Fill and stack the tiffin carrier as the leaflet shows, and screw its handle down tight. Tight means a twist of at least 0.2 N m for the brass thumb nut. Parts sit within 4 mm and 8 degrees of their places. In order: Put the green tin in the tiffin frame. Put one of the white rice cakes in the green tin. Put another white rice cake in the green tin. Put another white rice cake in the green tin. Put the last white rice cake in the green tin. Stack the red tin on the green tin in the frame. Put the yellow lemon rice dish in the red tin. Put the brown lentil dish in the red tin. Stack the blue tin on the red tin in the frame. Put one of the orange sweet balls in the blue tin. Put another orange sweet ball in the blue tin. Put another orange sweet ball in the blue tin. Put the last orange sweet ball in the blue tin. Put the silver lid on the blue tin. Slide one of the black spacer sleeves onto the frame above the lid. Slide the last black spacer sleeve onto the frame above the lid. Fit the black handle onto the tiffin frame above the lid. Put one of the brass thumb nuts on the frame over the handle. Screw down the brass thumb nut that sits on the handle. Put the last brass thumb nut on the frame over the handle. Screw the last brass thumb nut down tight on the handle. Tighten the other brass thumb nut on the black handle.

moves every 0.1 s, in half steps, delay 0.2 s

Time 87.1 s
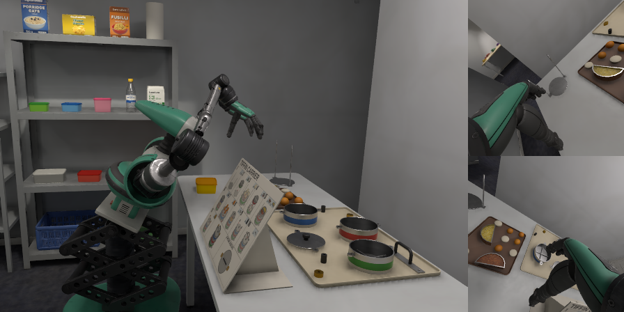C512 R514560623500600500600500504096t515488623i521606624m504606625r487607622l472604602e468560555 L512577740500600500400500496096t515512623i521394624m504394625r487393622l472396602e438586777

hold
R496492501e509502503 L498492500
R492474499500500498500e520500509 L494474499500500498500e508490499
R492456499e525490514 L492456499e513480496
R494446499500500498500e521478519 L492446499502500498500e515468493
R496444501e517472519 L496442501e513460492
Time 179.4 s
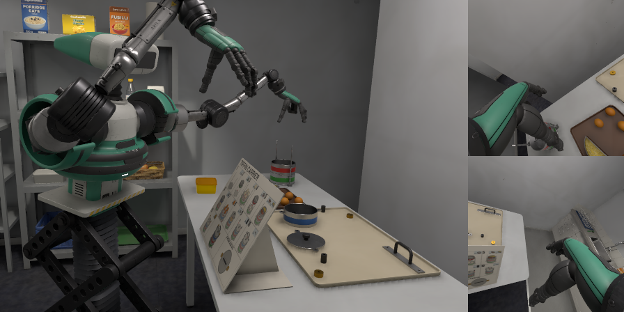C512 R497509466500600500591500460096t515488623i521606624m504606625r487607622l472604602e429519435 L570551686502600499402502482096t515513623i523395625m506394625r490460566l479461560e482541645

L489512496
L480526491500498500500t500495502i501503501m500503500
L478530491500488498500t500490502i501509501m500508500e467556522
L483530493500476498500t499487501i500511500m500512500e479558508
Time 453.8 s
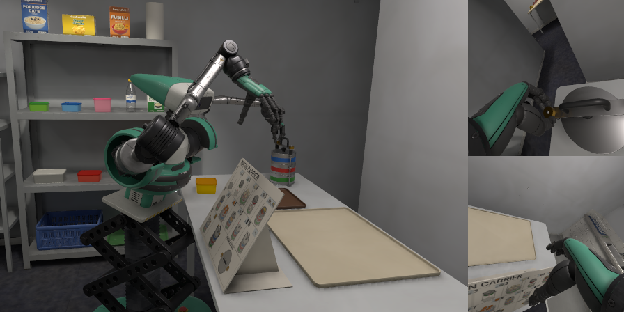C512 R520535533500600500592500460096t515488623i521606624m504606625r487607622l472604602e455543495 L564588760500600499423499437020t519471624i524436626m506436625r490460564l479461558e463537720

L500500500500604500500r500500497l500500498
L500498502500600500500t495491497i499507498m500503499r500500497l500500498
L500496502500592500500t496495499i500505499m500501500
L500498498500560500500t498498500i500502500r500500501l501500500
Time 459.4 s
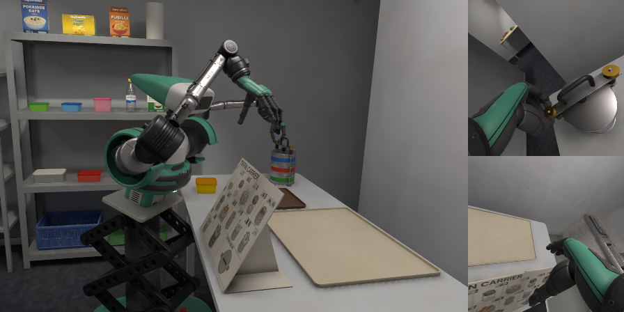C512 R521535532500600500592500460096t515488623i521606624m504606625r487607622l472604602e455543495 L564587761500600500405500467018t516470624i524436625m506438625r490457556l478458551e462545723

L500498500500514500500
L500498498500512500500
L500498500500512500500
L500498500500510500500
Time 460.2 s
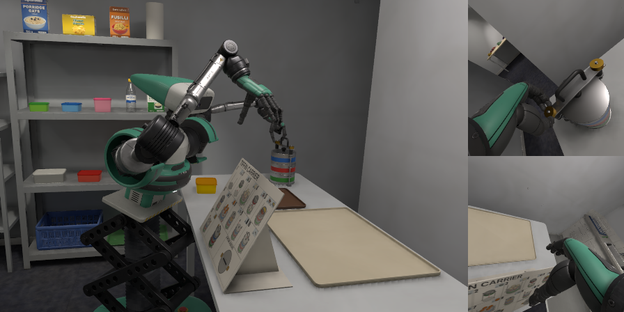C512 R521535532500600500592500460096t515488623i521606624m504606625r487607622l472604602e455543495 L564587761501600500401501487018t515470624i524436625m506438625r490457556l478458551e463550725

L500498500500498500500
hold
hold
hold
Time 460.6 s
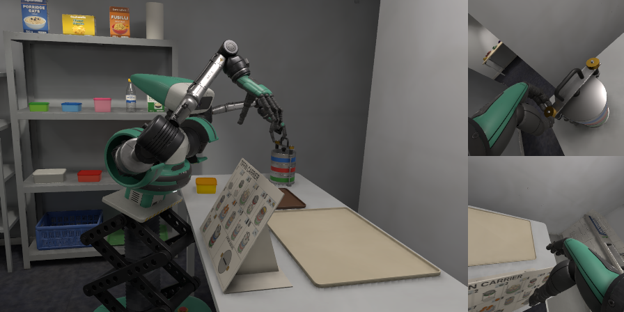C512 R521535532500600500592500460096t515488623i521606624m504606625r487607622l472604602e455543495 L564587761500600499401500489018t514470624i524436625m506438625r490457556l478458551e464551725

hold
L498498498500512500500
L496498499500524498500
L498498498500530498500
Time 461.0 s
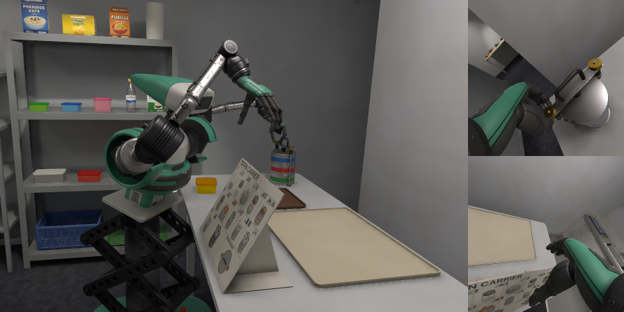C512 R521536532500600500592500460096t515488623i521606624m504606625r487607622l472604602e455543495 L564587761500600500400500492018t514470624i524436625m506437625r490457556l478458551e464551725

L498498498500530500500
L498498498500530500500
L498498498500528500500
L498498498500518500500
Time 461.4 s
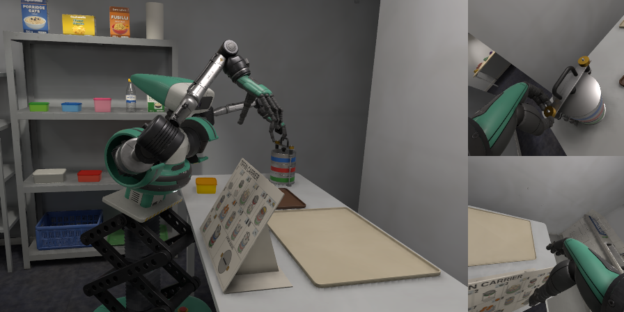C512 R521535533500600500592500460096t515488623i521606624m504606625r487607622l472604602e455543495 L564587761501600499400501510018t514469624i524436625m506437625r490457556l478458551e467554726

hold
hold
L497498496t503481493i498515495
L497498496500504502500
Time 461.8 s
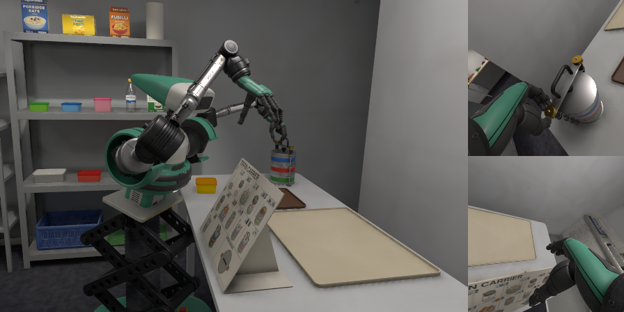C512 R521536533500600500592500460096t515488623i521606624m504606625r487607622l472604602e455543495 L564587761502600500402502520016t508467623i524435625m506438625r490457556l478458551e470556726

L497498496500514502500t505481493
L497498496500522500500
L497498496498528500500t505480493
L497498496500530500500
L499498496500530502500
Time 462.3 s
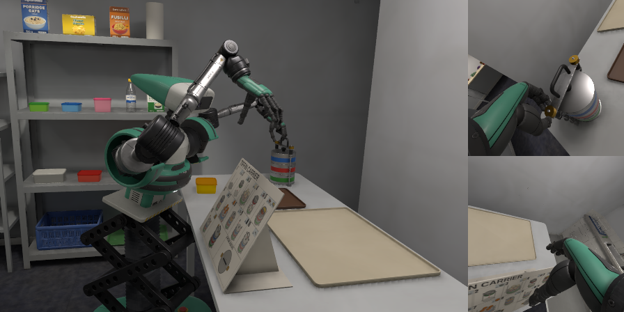C512 R521536533500600500592500460096t515488623i521606624m504606625r487607622l472604602e455543495 L564587761501600500404501528016t510468623i524435625m506438624r490457556l478458551e472557726

L499498494500528502500
L497498494500518502500
Lt503479492i498517494m500504498
Lt506478492i498519494m500504499
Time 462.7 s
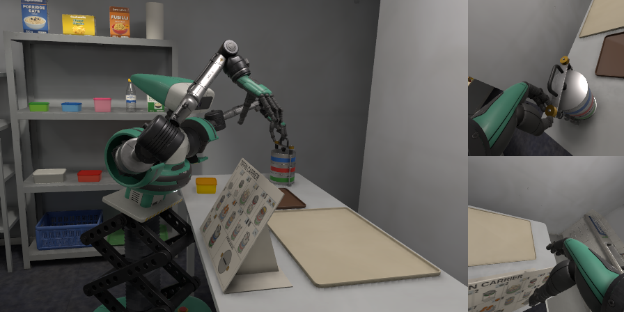C512 R521535533500600500592500460096t515488623i521606624m504606625r487607622l472604602e455543495 L564587761501600499412501547016t513468623i524435625m506440624r490457556l478458551e481559725

L499498494
hold
Lt507477492
Lt505482494i497513496m500502499
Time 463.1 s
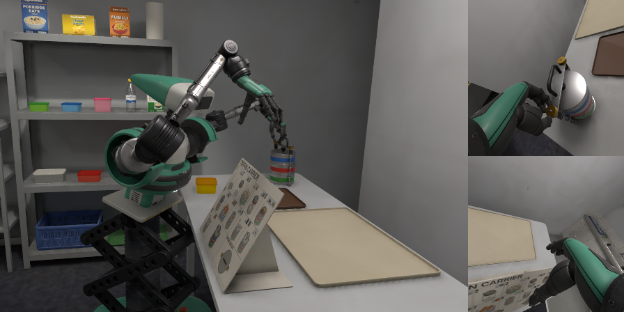C512 R521535533500600500592500460096t515488623i521606624m504606625r487607622l472604602e455543495 L564587761501600500413501549013t511468623i525436625m506443623r490457556l478458551e482559725

L499498496500498500500t502494499i499504499m500501500
L499498494498494500500t500501500i500499500m500499500
Li501499500m500498500
L499496494500498500500t501501500i501498500m500498500
L499496496t501501500i500497500m500497500
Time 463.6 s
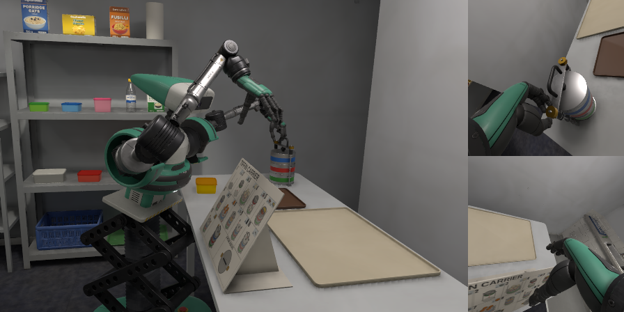C512 R521536533500600500592500460096t515488623i521606624m504606625r487607622l472604602e455543495 L564587761501600499412501547017t510470624i525436626m506442624r490457556l478458551e481559725

Lt503504500i500494500m500492500r500501501l500501501
Lt505505500i499496500m500489501r500501502
Lt507505500r500502506l501502505
L498500500500492500500t505501500i499502500m500499501r500501504l501501503
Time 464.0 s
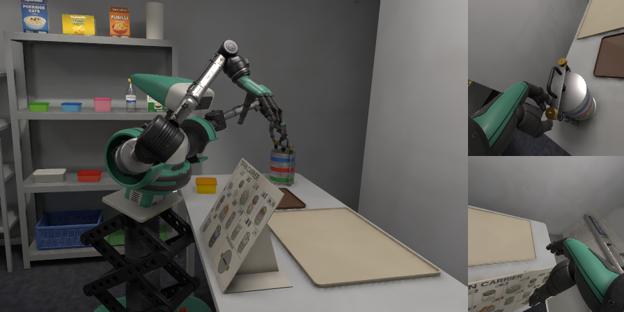C512 R521535532500600500592500460096t515488623i521606624m504606625r487607622l472604602e455543495 L564587761501600499412501547029t511476624i525430626m506433624r490458557l478459551e481559725

L496498501500460502500t502498501
L492498499500426500500t500497501r500502503l501502503
L489500498500408500500t499498500
L493500497500402498500r500501503e424434484
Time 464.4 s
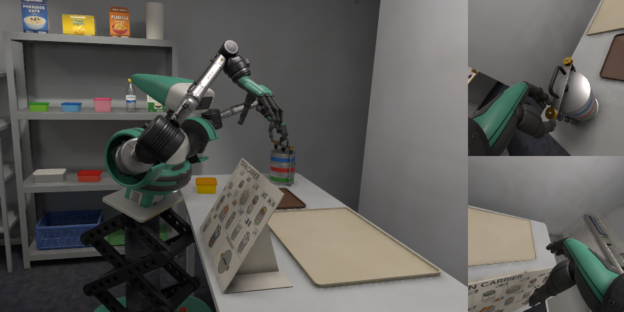C512 R521536533500600500592500460096t515488623i521606624m504606625r487607622l472604602e455543495 L563587761500600500402500521029t516476625i524432626m506432625r490460562l479461555e470556726

L499498496500400498500r500500502l500500501
L502498498502400500500l500499501
L502498498502398500500i499499500m500499500r500499501
L502500498500396498500t500501500m500498500r500499501l500499501
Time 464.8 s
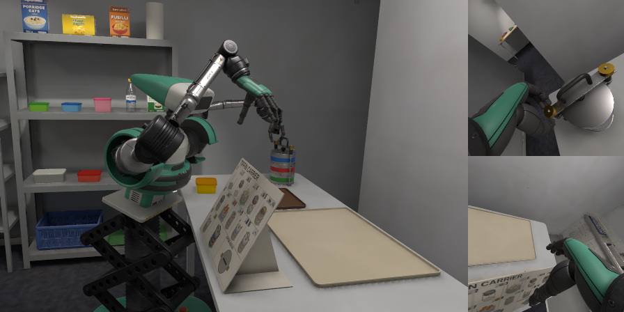C512 R521536532500600500592500460096t515488623i521606624m504606625r487607622l472604602e455543495 L562587760500600499409500458028t515475624i524432626m506432625r490461565l479462558e460545723

L502500498500390498500i500499500
L504500499502412498500l500500501
L504502499502456500500
L500500500500488500500
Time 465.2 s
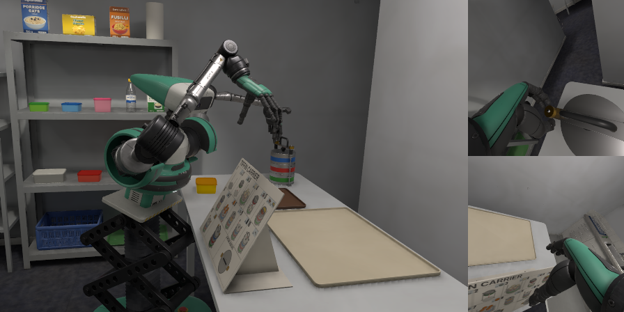C512 R521535532500600500592500460096t515488623i521606624m504606625r487607622l472604602e455543495 L562588760501600500463500407030t515476624i524431626m506431625r490460566l478461559e468529714

hold
hold
L500500500
hold
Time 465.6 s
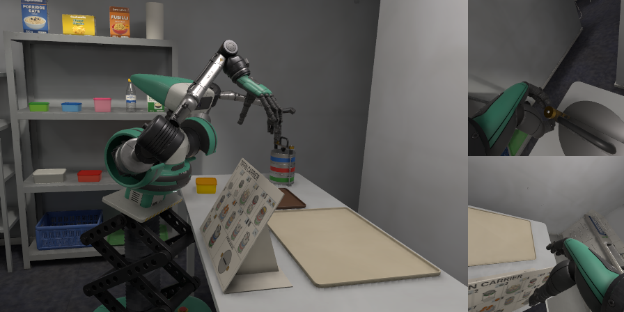C512 R521535533500600500592500460096t515488623i521606624m504606625r487607622l472604602e455543495 L562588760501600500474500404030t515476624i524431626m506430625r490460566l478461559e473527713

L500502500
hold
hold
hold
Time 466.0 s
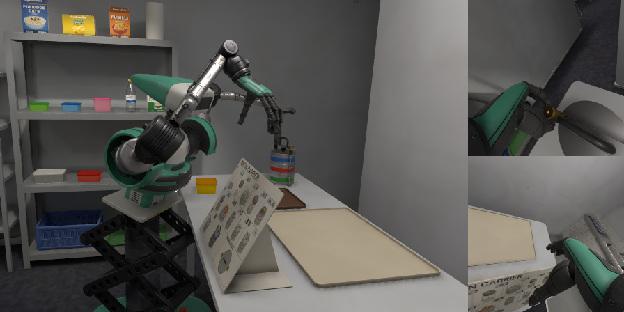C512 R521535532500600500592500460096t515488623i521606624m504606625r487607622l472604602e455543495 L562588760501600500474500404030t515476624i524431626m506430625r490460566l478461559e473527713

Lt500496500i500506500m500505500
L500498500
Lt500496500i500506500m500505500
Lt500496500i500501499m500500499
Lt500496499i499504499m500502499
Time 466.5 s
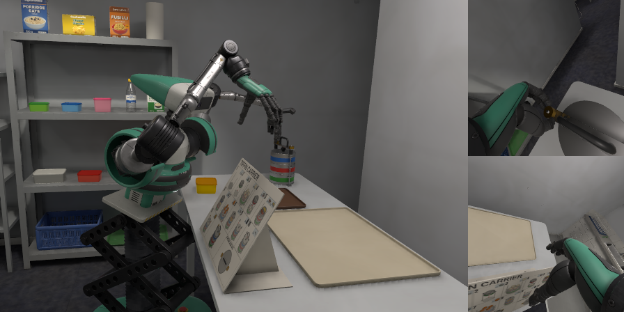C512 R521535533500600500592500460096t515488623i521606624m504606625r487607622l472604602e455543495 L562588760501600500474500404023t515472624i524435626m506434625r490460566l478461559e473527713

Lt501486496i498510497m500508497r500500498l501499498
Lt502477491i498515495m499513495r500500497
Lt503474490i498516494m499514494r500500497l501499497
Lr500500497
Li497515495m500513495r500500497l500500498
L498498500500506500500r500500497l500500498
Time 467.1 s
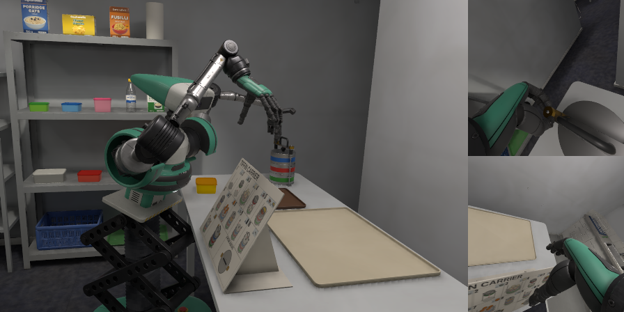C512 R521536533500600500592500460096t515488623i521606624m504606625r487607622l472604602e455543495 L562588760501600500474500404019t515470624i525437625m505436625r490460563l479460557e473527713

L498498500500518500500r500500497l500500498
L498498500500526500500
L498498500500528500500t500478492i497514496m500511496r500499497l500499498
L498498500500528500500t498483495i498511497m500508497l500499498
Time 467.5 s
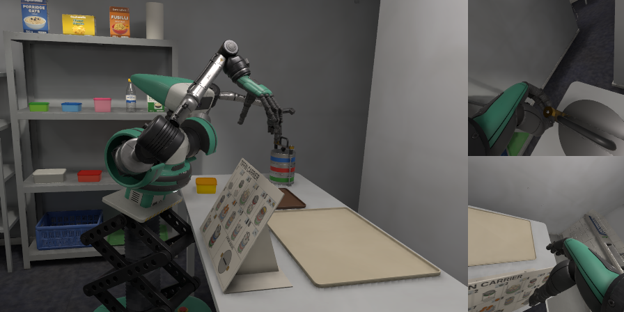C512 R521536532500600500592500460096t515488623i521606624m504606625r487607622l472604602e455543495 L562588760501600500468500405018t516470624i524437625m505436625r490460560l479460554e471527713

L500498498500528500500t498483494l500499498
L500498498500528500500t498482494i498512496r500499499
L500498500500528500500t498480493i498514495m501509496l500499499
L500498500500524500500t497477492i498515495m501510496r499499499
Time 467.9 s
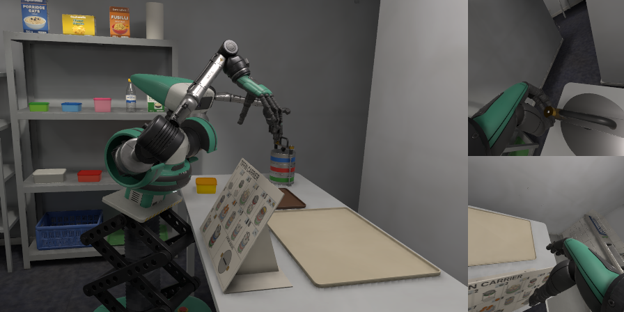C512 R521535533500600500592500460096t515488623i521606624m504606625r487607622l472604602e455543495 L562588760501600500449500414018t517470624i524436626m505437625r490459557l478459552e467530715

L500498498498518498500t497475490i497516494m500510495r499499499
L500498500500498500500t496475490m500510496
Lr500499500
L500498498t495475490
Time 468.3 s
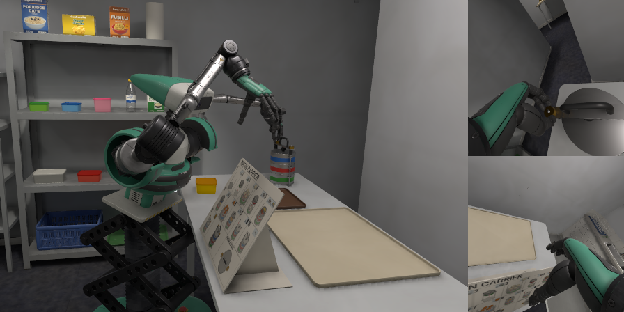C512 R521535533500600500592500460096t515488623i521606624m504606625r487607622l472604602e455543495 L562588760501600500435500424018t519469624i524436626m506438624r490458556l478458551e463533717

hold
hold
L500498498500512500500
L500498498498524500500
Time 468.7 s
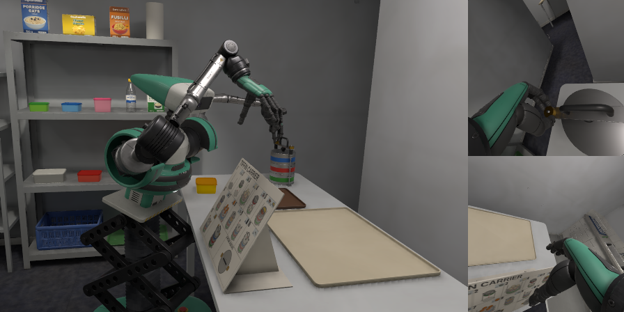C512 R521536532500600500592500460096t515488623i521606624m504606625r487607622l472604602e455543495 L562588760500600500439501421018t518469624i523436626m506438625r490457556l478458551e464532717

L500498498498530498500
L502498498500530498500t494476490i498517494
L502498498500522500500
L502498498500516500500
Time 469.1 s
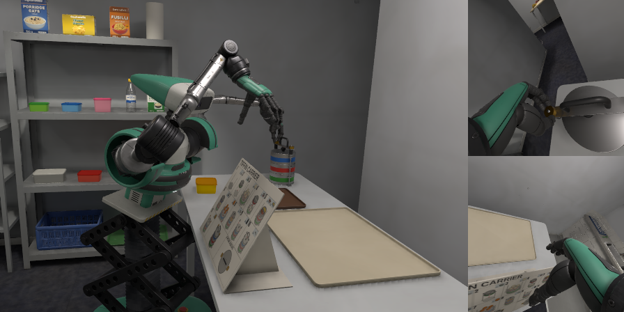C512 R521535533500600500592500460096t515488623i521606624m504606625r487607622l472604602e455543495 L562588760501600500429500430018t518469624i523435626m505438625r490457556l478458551e462535718

L500498498500500500500
Lt492475490m501509496
hold
hold
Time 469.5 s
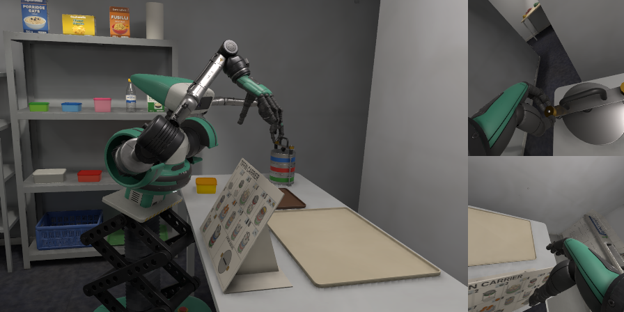C512 R521535533500600500592500460096t515488623i521606624m504606625r487607622l472604602e455543495 L562588760501600500423501437018t518470624i524436626m505438625r490457556l478458551e461537719

hold
L501498496500498500500t497478492i498515495m500508496
L503496495498494500500t496490497i499507498m500504498
Lt500501500i500499500m500499500
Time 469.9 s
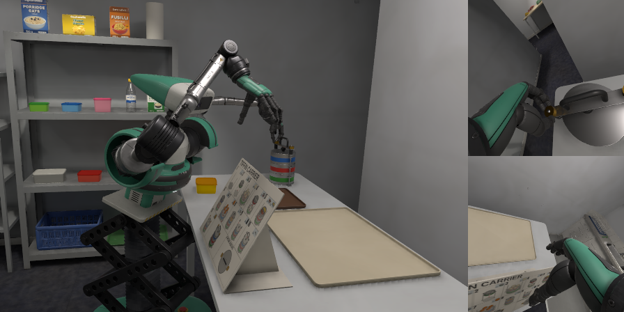C512 R521535533500600500592500460096t515488623i521606624m504606625r487607622l472604602e455543495 L562588761501600500424501435018t517470624i524436626m506438625r490457556l478458551e461536719

Lt500501500
L501496496t500501500i500498500m500498500
Lt500501500i500498500m500498500
Lt500503500i500496500m500497500
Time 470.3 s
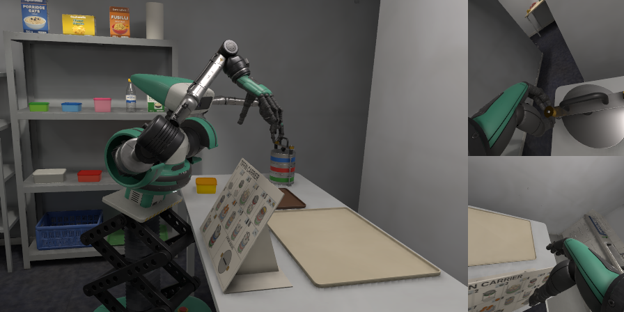C512 R521535533500600500592500460096t515488623i521606624m504606625r487607622l472604602e455543495 L562587760501600499426500433022t517472624i524434626m506436625r490457556l478458551e462536719

Lt499505500i500496500m500495500r500502503l501502502
Lm501495500r500503504l500501503
Lm500497500r500502506l501502505
L496498503m501500500
